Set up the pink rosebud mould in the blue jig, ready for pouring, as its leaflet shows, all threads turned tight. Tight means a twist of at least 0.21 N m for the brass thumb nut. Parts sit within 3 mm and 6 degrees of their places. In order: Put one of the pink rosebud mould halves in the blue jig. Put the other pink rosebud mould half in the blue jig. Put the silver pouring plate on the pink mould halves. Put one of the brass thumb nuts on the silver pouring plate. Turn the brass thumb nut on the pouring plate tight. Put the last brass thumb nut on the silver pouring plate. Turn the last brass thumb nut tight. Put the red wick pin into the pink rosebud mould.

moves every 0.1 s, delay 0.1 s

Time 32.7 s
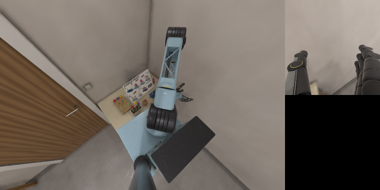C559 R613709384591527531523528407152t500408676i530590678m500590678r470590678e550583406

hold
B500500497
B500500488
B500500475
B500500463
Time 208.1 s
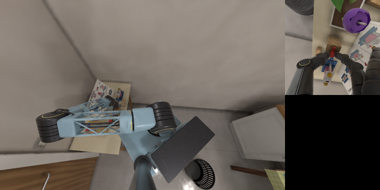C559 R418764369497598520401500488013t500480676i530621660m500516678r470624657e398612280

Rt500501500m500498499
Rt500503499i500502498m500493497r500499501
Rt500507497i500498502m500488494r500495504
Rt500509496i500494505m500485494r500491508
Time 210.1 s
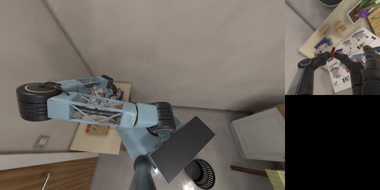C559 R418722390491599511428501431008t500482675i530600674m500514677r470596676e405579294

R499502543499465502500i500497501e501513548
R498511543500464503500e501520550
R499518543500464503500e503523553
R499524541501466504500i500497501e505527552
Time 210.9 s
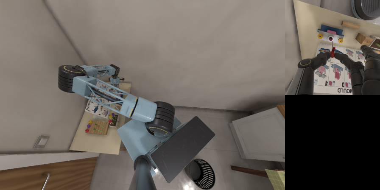C559 R417734422480598497513499401008t500482675i530595676m500514677r470595676e408595334

R499505501501498501500
R500501500
hold
hold
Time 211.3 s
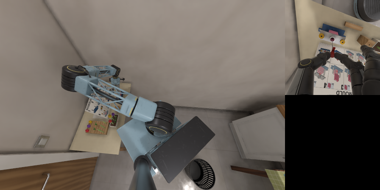C559 R417737423479598497516500401008t500482675i530594676m500514677r470595676e408598337

hold
R500500500
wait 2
R501506501
R502512501
R502521501
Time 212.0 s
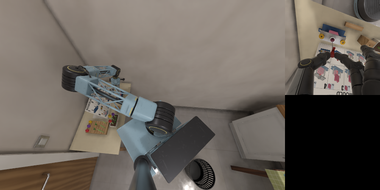C559 R417738423479598497516500401008t500482675i530594676m500514677r470595676e408598338

R501526501
R500530501
R500529500e498523503
R501524500e498520501
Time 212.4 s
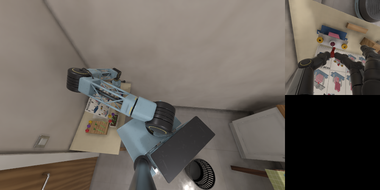C559 R417750424480598497516500401008t500482675i530594676m500514677r470595676e408605341

R500516500e499513501
R500508500e500505501
R501503500e500501500
hold
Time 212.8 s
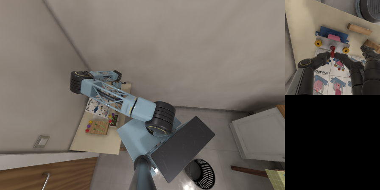C559 R417756424479598497516500401008t500482675i530594676m500514677r470595676e408612342

hold
hold
R500502500500500499500
R500504500
R500505500
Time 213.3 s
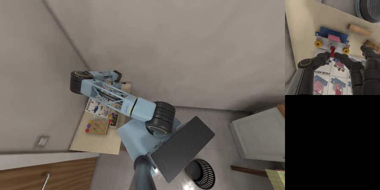C559 R417756424480598497516500401008t500482675i530594676m500514677r470595676e408612342

R500505500
R500505500
R500505500
R500505500
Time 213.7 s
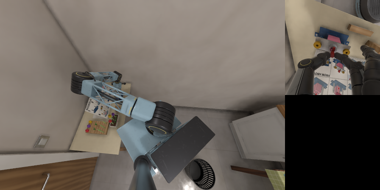C559 R417758424480598497516500401008t500482675i530594676m500514677r470595676e408614342

R501505500
R501505500
R500505500
R500505500
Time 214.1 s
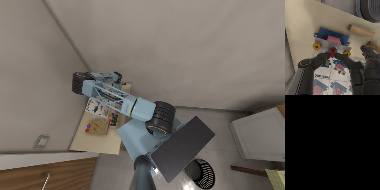C559 R417760424480598497516500401008t500482675i530594676m500514677r470595676e408615343

R501504500
R501502500
R501501500
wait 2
R500500500
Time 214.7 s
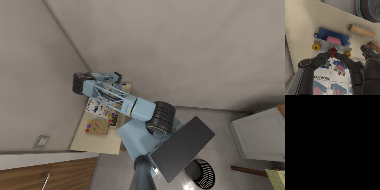C559 R417762424480598497516500401008t500482675i530594676m500514677r470595676e408617343

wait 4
Rt500509496m500487495
R501500500500500501500t500505498m500493498
Rt500500501m500499500
R501500500500500502500t500499500m500501500
R501500500t500499500
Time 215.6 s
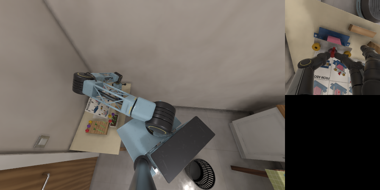C559 R417762424479598497516500401009t500482675i530594676m500515678r470595676e409616343

R501500500499501502500t500499499m500501499
Rt500499499
R501498501500500500500t500495500i500502499m500505500r500502499
R500494500501499498500t500491500i500515492m500510500r500515492
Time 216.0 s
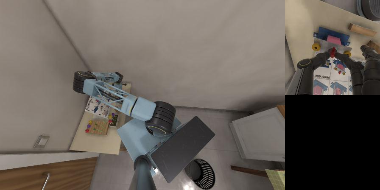C559 R417762424477597497515500401013t500480675i530594676m500516678r470595676e409616345

R501487500501500497500t500488500i500517491m500512500r500517491
R502477500500500498500t500487500i500517490m500512500r500516490
R504466502t500488500i500515489m500511500r500515489
R506458502t500492500i500513490r500513490
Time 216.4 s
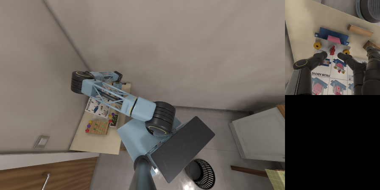C559 R418756424480598497515500401035t500470675i530610668m500528678r470610668e409612343

R508453501i500510492r500509493e501467491
R510449501i500506495r500506496e502466490
R510452502
R508460502
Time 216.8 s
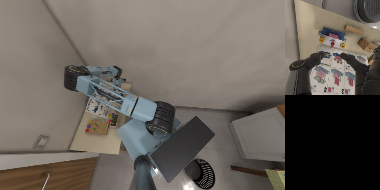C559 R421737424480598497515501401049t500462675i530623658m500535678r470623658e409598339

R506473502
R502488500
R500497500
hold
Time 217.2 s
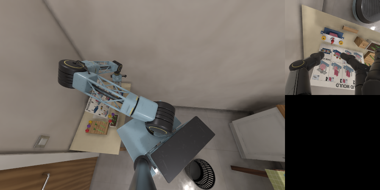C559 R424725425480598497515500401050t500462675i530624657m500535678r470624657e410589337

hold
hold
hold
hold
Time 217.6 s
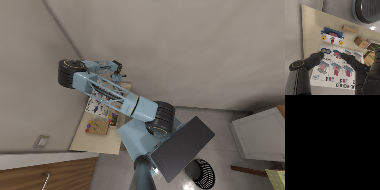C559 R424725425480598497515500401050t500462675i530624657m500535678r470624657e410589337

hold
hold
hold
hold
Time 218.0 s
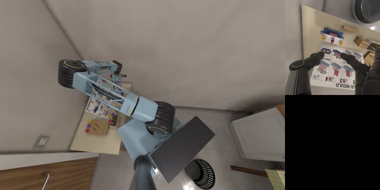C559 R424725425480598497515500401050t500462675i530624657m500535678r470624657e410589337

done
